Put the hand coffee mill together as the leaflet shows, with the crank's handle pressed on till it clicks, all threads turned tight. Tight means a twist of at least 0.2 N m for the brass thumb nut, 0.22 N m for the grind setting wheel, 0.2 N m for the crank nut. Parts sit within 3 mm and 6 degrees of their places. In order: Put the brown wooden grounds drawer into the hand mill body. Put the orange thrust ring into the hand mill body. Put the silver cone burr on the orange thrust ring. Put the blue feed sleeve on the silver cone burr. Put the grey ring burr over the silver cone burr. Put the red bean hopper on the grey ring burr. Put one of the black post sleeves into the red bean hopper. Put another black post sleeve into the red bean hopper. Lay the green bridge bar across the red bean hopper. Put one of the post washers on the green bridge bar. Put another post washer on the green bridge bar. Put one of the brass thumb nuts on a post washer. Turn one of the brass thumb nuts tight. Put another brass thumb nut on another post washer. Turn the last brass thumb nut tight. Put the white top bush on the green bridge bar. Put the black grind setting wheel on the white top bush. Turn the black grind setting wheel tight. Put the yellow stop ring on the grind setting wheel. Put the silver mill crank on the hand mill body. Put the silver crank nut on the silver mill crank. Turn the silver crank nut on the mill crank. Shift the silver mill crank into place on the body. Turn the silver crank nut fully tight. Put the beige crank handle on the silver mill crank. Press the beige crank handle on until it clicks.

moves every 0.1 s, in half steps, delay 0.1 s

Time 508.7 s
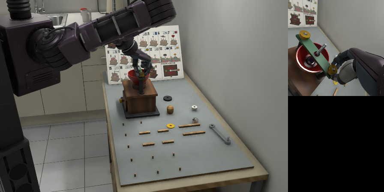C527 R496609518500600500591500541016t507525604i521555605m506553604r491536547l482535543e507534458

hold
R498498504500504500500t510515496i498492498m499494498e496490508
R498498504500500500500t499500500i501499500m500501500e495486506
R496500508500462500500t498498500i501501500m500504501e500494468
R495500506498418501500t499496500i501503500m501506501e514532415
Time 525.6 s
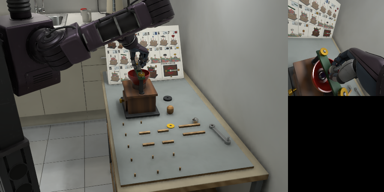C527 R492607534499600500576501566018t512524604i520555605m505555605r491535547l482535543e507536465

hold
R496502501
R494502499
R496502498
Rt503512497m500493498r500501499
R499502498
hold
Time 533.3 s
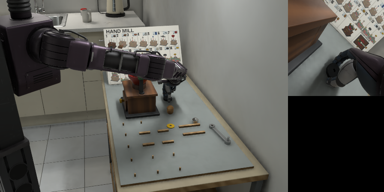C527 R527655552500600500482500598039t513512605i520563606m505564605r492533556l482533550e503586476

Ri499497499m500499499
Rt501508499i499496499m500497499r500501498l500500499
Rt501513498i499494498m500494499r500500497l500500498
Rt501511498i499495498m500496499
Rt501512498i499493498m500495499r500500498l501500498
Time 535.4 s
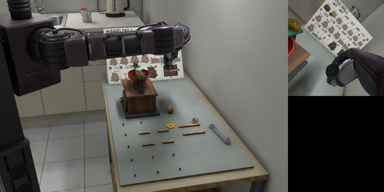C527 R526611552500600501481499598035t513514605i520560606m506562605r492535547l482535543e510558468

R439414472498464501500e501460473
R418440459500452500500e503470466
R402464451500442500500
R394476449500436500500
R394484449500436500500
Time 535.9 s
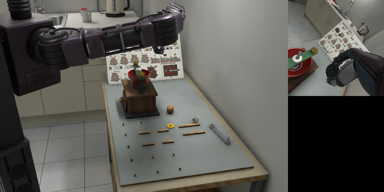C527 R512593544500600500453500588035t513514605i520560606m506562605r491536547l482535543e511550460

R399492453498440501500
R420506463498454501500e502506489
R454524479498474501500e502508499
R483528493
R494518499
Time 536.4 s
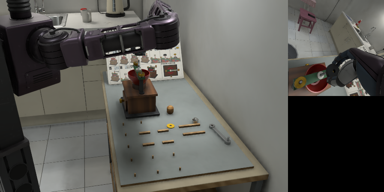C527 R493592534501600500421501561035t513514605i520560606m506562605r491536547l482535543e512551456

hold
hold
hold
R497502500
R496506498
R496508498
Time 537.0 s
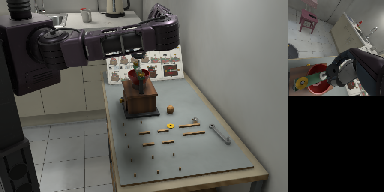C527 R492595534500600500421500561035t513514605i520560606m506562605r491536547l482535543e512552456

R496508498
R496510498
R496510498
R497510500
R496510501
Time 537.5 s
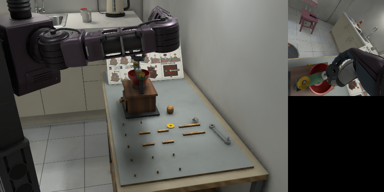C527 R492597533500600500421500561035t513514605i520560606m506562605r491536547l482535543e512553456

R496510501
R496510501
R497510500
R497510500
R497510500
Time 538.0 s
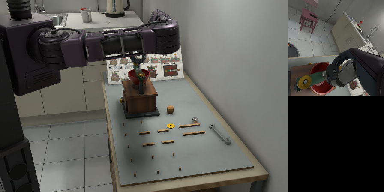C527 R492600533500600500421500561035t513514605i520560606m506562605r491536547l482535543e512554456

R497510500
R497510500
R497510500
R496510501
R496510501
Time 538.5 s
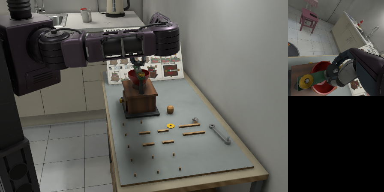C527 R492603533500600500421500561035t513514605i520560606m506562605r491536547l482535543e512556456

R496510501
R497510500
R497510500
R497510500
R497508500
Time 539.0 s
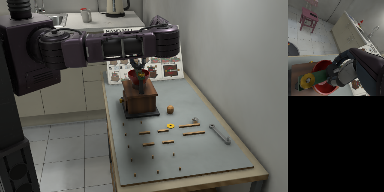C527 R492606533500600500421500561035t513514605i520560606m506562605r491536547l482535543e512557456

hold
R497498500
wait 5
R498500501
R501502502
hold
hold
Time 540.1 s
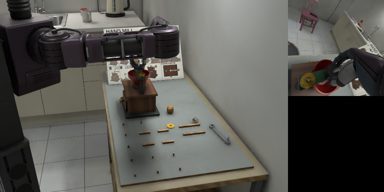C527 R492606533500600500421500561035t513514605i520560606m506562605r491536547l482535543e512558456

R501502502500544500500t500515497m499493498
R503502500499588498500t501518497i499491498m499492498
R503502500499610498500
R503502500500606500500t500517497e495454465
R502504499500602500500t500516497i499489497m500490497e496468483
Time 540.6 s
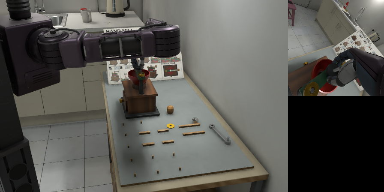C527 R492606533501600499454501589034t513515605i521561606m505563605r491536547l482535543e512554450

R502504499500602500500
R502502499500604497500
R502502499500614497500
R502502499500622497500e492476576
R502502499502628499500e477440604
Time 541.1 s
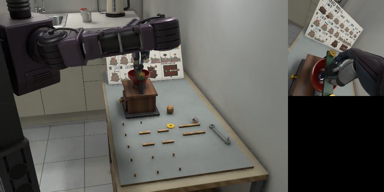C527 R492606534500600499536501593034t513515605i522561606m506563605r491536547l482535543e512550451

R500502497499628498500e456408623
R500500497499624498500e433394627
R501500494498618497500t500513497i498492498m499492498e418400620
R501500494499586496500t500505500i499497500m500497500e432428584
R499500496500540497500t500499500i500501500m500501500e459460543
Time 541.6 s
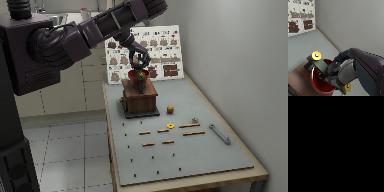C527 R493607534499600500598501519034t513514605i521560605m506562605r491536547l482535543e500531477

R499500496500472500500t500498500i500503500m500503500e481464494
R499502496498418501500t500496500i500505500m500505500
R496500498498382501500i500508500m500505500r500500501l500499503e549516405
R496500501500374500500i499505500m500503500r500498505e577568376
R498500501501372502500t499500500r500499504l501498503e573588367
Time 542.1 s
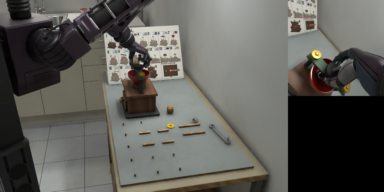C527 R493607533499600499591501542044t513510605i521566606m506567605r491536547l482535544e498524474

R500500500501376502500r500499506l501498503e547572385
R498496501503386500500t500501500
R495496503502404499500r500500504
R497496502502416499500l500500501
R498498504503422500500r500500501l500500501e504512485
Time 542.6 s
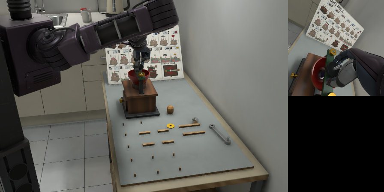C527 R493607533500600499518501598046t513510605i520568605m506568605r491534554l482532548e509537452

R500498503503424500500e516552484
R498500501501424502500l500500501e522584490
R497498500500416500500t500505500i500495500m500495501l500501501
R494500499501400502500
R493498500501406502500i500495500m500495500
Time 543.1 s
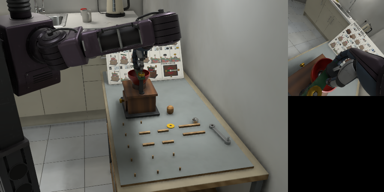C527 R493607534500600499455501589044t513511605i520567605m506567605r491534555l482532550e512548450

R494498502501436502500t500504500i500499500m500499500
R497498500502492499500t499505499i499497500m500497499
R499500498500554497500t500512498i499495499m500495498r500500498l501500498
R499500498499594498500t500508499i499496500m500496499e495450455
R497498500500600500500t502508499i499495499m500495499r500500497
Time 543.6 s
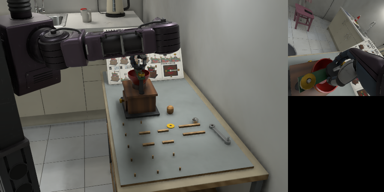C527 R493607534500600500431501572036t512515605i520563606m506563605r491534555l482533550e512553454

R498498501502590499500t502509499i499494499m499494499l501500498
R498500501502582499500t502512498i499493498m499493498r500500498e484436499
R497500500500582500500t502514498i499492499m500492498r500500498l500500498
R497498500500582500500t502516497m500492498r500500498l500500498
R500498500500590500500t502514497m500493498r500500498
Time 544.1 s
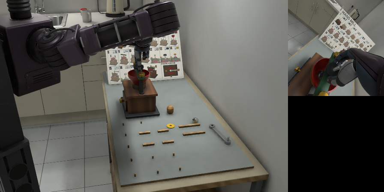C527 R493607534500600500498500600035t512515605i520563605m505563605r492534552l482533546e509539450

R500498500500604500500t503515497i499492498m500492498r500500498l500501498
R500498500502618499500i499491498r500501498e491492575
R498498501500626497500t501515497r500501498e474466603
R498498501500626497500l500501499e448434621
R498498501499626498500e421414628
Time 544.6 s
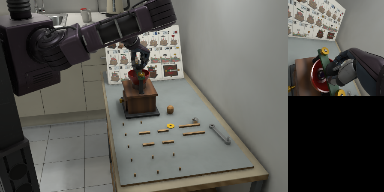C527 R493607533499600500574500567035t514515605i520563605m505562605r492535548l482534544e507537463

R499496498499608498500e414420608
R499496498500568497500i499493499r500501499
R500496500502530499500m500494498e472478527
Rt501511498i500495499m500495498
Rr500501499
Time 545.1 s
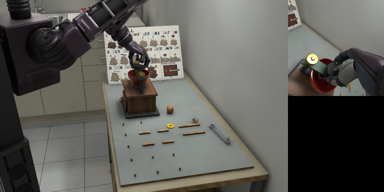C527 R493607534500600500600500502035t513515605i520563605m505562605r492535547l482535543e493524484

Rt502512498
R498498501500502500500t501506500i499498500m500498500
Rt499500500i500501500m500501500r500499500e492492506
R498498501500472500500t500498500i500503500m500503500
R498500501498426501500t500496500i500505500m500505500
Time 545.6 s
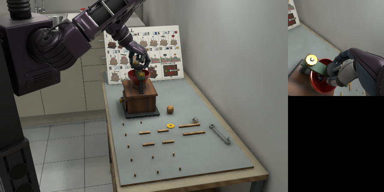C527 R493607534500600500600500501038t512512605i520563605m505562605r492536547l482535543e492523484

R497500500498390501500e562530403
R496500498500376503500e581570375
R497500500501374502500t500500499m500502500r500499503l500500501e580592366
R498500501503378500500t500501500i500501500l500498504e554580382
R497500502502390499500r500499506l500499503e530552411
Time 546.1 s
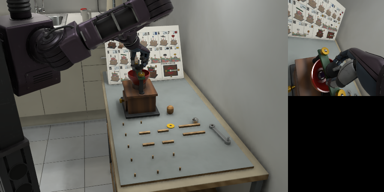C527 R493607534500600499553501585045t512510604i520567605m506568605r492534549l482534544e508535458

R496500501500402500500
R496498501501412502500l501499503
R498498501501418502500r500500502e503510481
R498498504503420500500r500500502e512544486
R497500502500420500500l500500501e519578489
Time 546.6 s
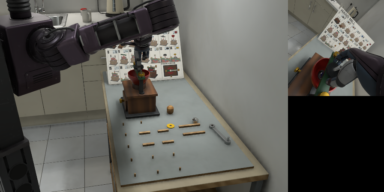C527 R493607534500600499488501599045t512510605i520568605m506568605r492534554l482532549e509538451

R496500501501414502500t500505500i500495500m500495500l500500501
R496500498500402500500
R496498501501402502500i500495500m500495500
R494498502501434502500t500504500i499500500m499500500
R496498501501486502500t500505499i500498499m500498499
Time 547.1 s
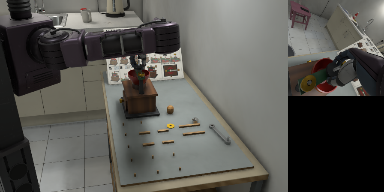C527 R493607534500600499425500566038t513513605i520564605m505564605r492534555l482532550e512554454

R497500500500550497500t500512498i499496499m500496499r500500498l500501499
R497500500499590496500t500516497i500493499m500493498l501500498e497454453
R497498500500600497500t501511498i499495500m500495499r500500497l501500498
R498498501500590500500t501512498i499494500m500494499l501500498e489436481
R498500501500586500500t502514497i499493499m500493498r500500498l500500498e486438498
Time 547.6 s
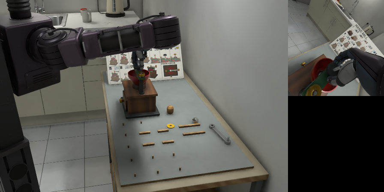C527 R493607534501600500465501594036t513515604i520563605m505564605r492534553l483533548e512549450

R498500501500584500500t502515497m499492498r500500498l500500498
R498500501500588500500t502514498m499493499r500500498l500500498
R498498501500594500500t502515497i499493499m500492498r500500498
R500498500502606499500r500500498l500501498e497498551
R500498500502620499500e489486578
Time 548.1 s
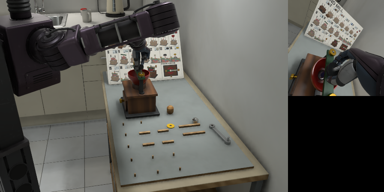C527 R493607534500600499535501594035t513516605i520563605m505563605r492534550l482533545e510541452

R498498501502626499500r500501498e468454608
R498498501499626498500e441424626
R500498500499624498500e415404627
R500496500499606498500e413420607
R500496500500566497500r499501499l500501499
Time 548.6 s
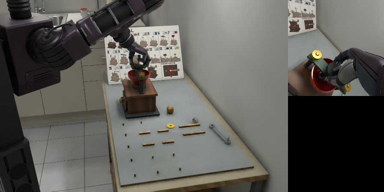C527 R493607534499600500598501520035t514515605i520563605m505563605r492534548l482534544e500529476

hold
hold
Rt502515497i499494499m499494498r500501500
Rt502514498i499495499
R500498500500502500500t500506499i500498499m500498499e494492502
